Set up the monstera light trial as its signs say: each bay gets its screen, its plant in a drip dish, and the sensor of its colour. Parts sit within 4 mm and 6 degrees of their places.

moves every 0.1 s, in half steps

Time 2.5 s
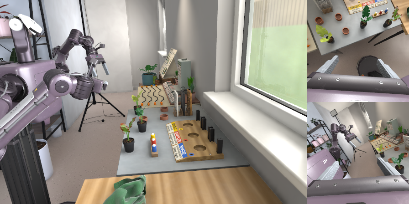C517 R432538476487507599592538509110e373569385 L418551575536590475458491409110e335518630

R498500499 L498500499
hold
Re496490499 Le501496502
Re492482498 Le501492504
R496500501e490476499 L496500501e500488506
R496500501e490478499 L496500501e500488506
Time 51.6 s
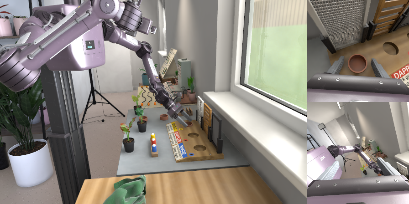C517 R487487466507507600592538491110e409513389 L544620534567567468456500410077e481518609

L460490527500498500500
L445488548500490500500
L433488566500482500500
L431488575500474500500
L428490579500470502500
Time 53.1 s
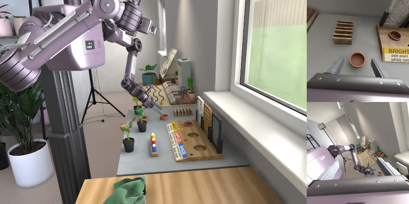C517 R487487466507507600592538491110e409513389 L506614575573568501502500400077e464512627

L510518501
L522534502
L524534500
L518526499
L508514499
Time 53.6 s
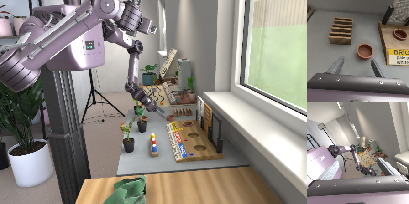C517 R487487467507507600592538491110e409513389 L512622575573568501502500400077e466515624

L500504500
hold
hold
L509488493500510500500
L519478483500520500500
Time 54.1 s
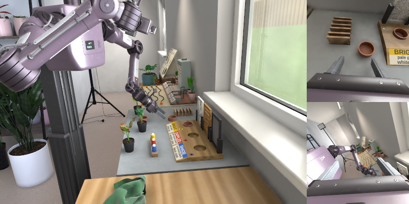C517 R487487466507507600592538491110e409513389 L512621574573568499499500400077e466514625

L523474480500524500500
L521474479500526500500
L521476483498524498500
L517480487500520498500
L509488493
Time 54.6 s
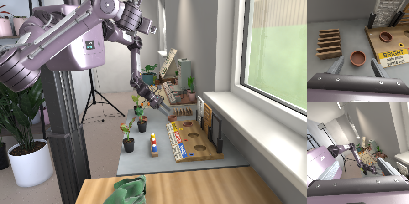C517 R487487467507507600592538491110e409513389 L519615569572568483477500403077e465507628

L502494496
L498498498498500500500
hold
L498498502500500500500
hold
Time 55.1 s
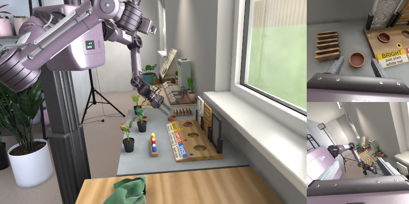C517 R487487467507507600592538491110e409513389 L519615569571568482476500403077e465507628

L500502500
L510516499
L520532495
L522534496
L516526495
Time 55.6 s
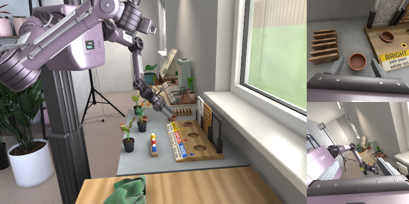C517 R487487467507507600592538491110e409513389 L523620568571568482476500403077e468511625

L508512499
hold
hold
hold
L498500500500500500475
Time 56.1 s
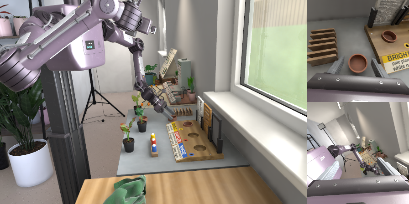C517 R487487467507507600592538491110e409513389 L524622568571568482476500403077e468512624

hold
hold
hold
hold
hold
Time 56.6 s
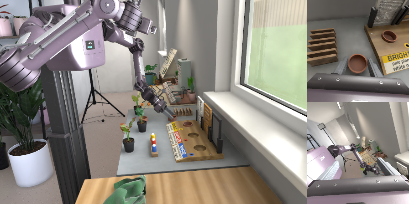C517 R487487467507507600592538491110e409513389 L525622568571568482476500403054e468512624

L498494498
L501478490
L508460478500502500500
L515450453500506500500
L523448429500508500500
